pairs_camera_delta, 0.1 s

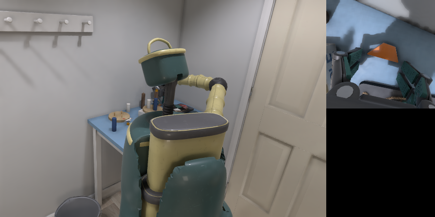R -23 -29 1880, -9 91 40, 69 -23 69, 91. Base. Camera 736, 9 -91 -39

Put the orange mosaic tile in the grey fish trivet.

position x=+0 y=-1 z=+0 grip=-28 | base forward=+0 left=+0 turn_left=+0.0
